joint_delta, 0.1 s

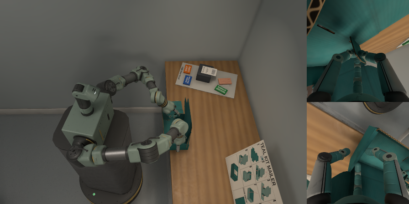R joints 109 -4 -124 76 -81 73 125, 520 62 941, 2 1 -100, -20 98 1, 44, tips 0 -30 147, 26 15 146, -25 15 145. L joints 37 59 -45 133 66 -104 6, 489 304 906, 63 5 -77, -9 100 0, 0, tips 0 9 146, 5 -4 145, -4 -4 145. Torso joints 364. Base. Camera 509 -607 2356, -12 56 -82, 98 21 0

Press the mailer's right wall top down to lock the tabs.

R510498504492510522482502t500500500i500500500m498501503 L500500499497502499500539t500472479i468519469m533521466 B500500500
